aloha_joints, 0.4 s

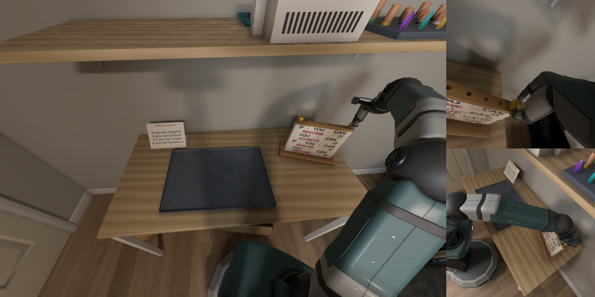R joints 9 31 68 44 0, 731 -95 1011, 0 0 -100, 99 -16 0, 11, tips 14 29 125, 15 64 125, 7 44 72. Torso joints 487. Base. Head 26 49. Camera 11 206 1437, 60 28 -75, 43 -90 0
[0.162, 0.548, 1.190, 0.761, 0.001, 0.11, 0.014, 0.029, 0.125, 0.015, 0.064, 0.125, 0.007, 0.044, 0.072, 0.487, 0.000, 0.000, 0.000, 0.445, 0.848]

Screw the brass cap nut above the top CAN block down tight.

[0.162, 0.548, 1.190, 0.761, 0.001, 0.18, 0.010, 0.025, 0.125, 0.022, 0.069, 0.125, 0.007, 0.044, 0.071, 0.487, 0.000, 0.000, 0.000, 0.446, 0.848]
